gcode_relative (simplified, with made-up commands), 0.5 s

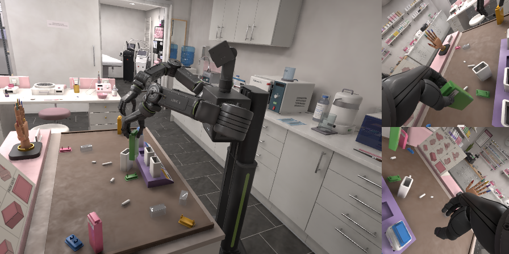R 523 -120 1067, 0 0 -100, 82 57 0, 36, tips 12 15 105, 18 63 106, 4 63 106, -11 64 103, -23 65 92. L 478 223 1089, 0 0 -100, -93 36 0, 18, tips 13 -24 104, 17 -55 105, 3 -55 105, -11 -54 102, -23 -51 92. Base. Camera 444 1053 1452, -21 -91 -35, -98 18 10

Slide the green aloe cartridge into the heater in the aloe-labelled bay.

T1 G91 G1 X0.0 Y-0.3 Z0.0 A0.0 B0.0 C0.0 S36.0
T2 G91 G1 X-35.0 Y-75.8 Z-3.0 A-0.1 B0.6 C17.7 S3.1
